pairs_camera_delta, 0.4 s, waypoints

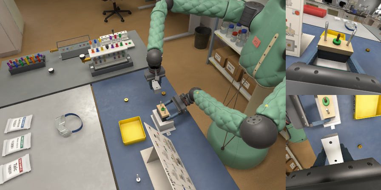R 74 -55 1237, 6 68 73, -94 28 -18, 43. L 131 105 1222, -86 51 9, -33 -67 66, 87. Camera 1863, -6 -68 -73

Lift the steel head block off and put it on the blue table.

R: position x=-12 y=+13 z=+94 rotation rx=+0.2 ry=+0.0 rz=+0.0 grip=-11 | L: position x=+0 y=-1 z=+1 rotation rx=+0.0 ry=+0.1 rz=+0.2 grip=-9
